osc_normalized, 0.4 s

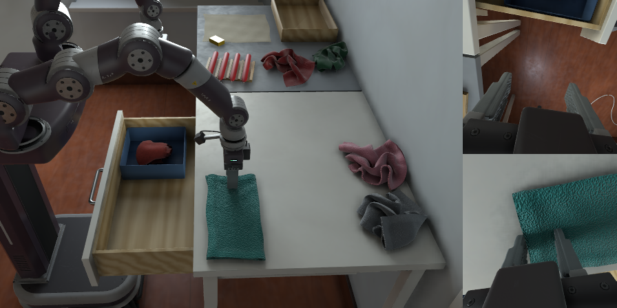R 568 -157 158, 0 -4 -100, 0 -100 4, 42. L 329 290 235, -2 -1 -100, -100 2 2, 80. Base. Camera 507 -994 1015, 5 74 -67, 100 -5 2

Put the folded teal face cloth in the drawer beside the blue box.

[-0.001, 0.002, -0.003, -0.001, 0.003, -0.002, 0.43, 0.000, 0.000, 0.000, 0.000, 0.000, 0.000, -0.70, 0.000, 0.000, 0.000]
